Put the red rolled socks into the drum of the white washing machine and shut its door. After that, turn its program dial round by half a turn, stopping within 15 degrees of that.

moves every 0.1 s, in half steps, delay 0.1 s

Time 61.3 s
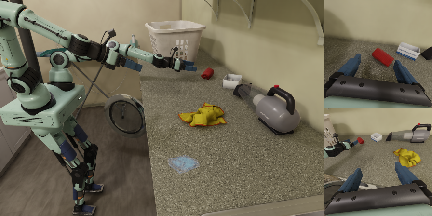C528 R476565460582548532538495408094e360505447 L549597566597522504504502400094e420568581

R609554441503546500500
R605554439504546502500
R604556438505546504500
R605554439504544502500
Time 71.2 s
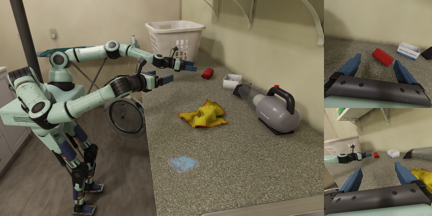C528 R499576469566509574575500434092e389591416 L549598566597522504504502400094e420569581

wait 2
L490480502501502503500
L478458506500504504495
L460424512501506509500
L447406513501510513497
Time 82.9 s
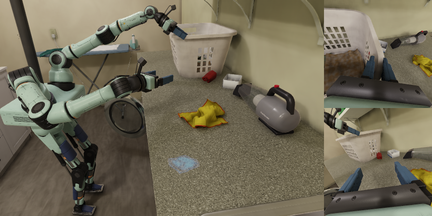C528 R499576469566509574575500434092e389591416 L532549549580555476470502405023e416544568

L496504498e499502502
Le499502502
Le499502502
Le499502502
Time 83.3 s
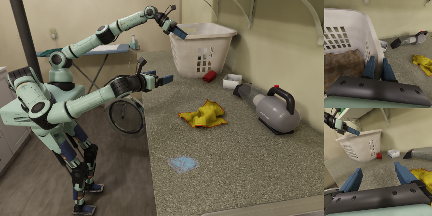C528 R499576469566509574575500434092e389591416 L532549549580555476470502405023e416544568

L501500498500500500500
L500500489497502501500
L498502480497504503500
L496502468495506502500
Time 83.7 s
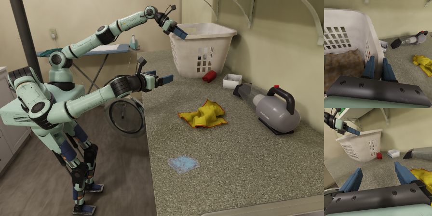C528 R499576469566509574575500434092e389591416 L532549549580555476470502405023e416544568

L492502462
L491502464
L493502465497506503500
L495502465497506503500
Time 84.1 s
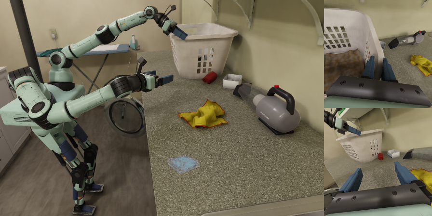C528 R499576469566509574575500434092e389591416 L532549543579556475469502405023e416543566

L495502465
L495502474
hold
hold
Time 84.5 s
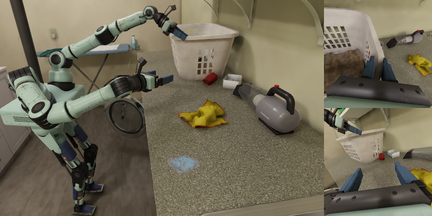C528 R499576469566509574575500434092e389591416 L531549539579556475469502405023e416544563

hold
hold
hold
L492500510
L484500517495504502500
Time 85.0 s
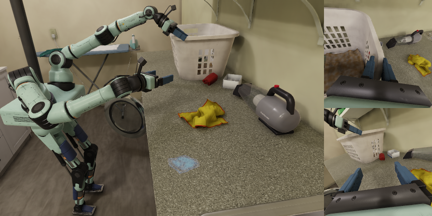C528 R499576469566509574575500434092e389591416 L531549539579556475469502405023e416544563

L473500517
L464500509
L468502498
L479502487
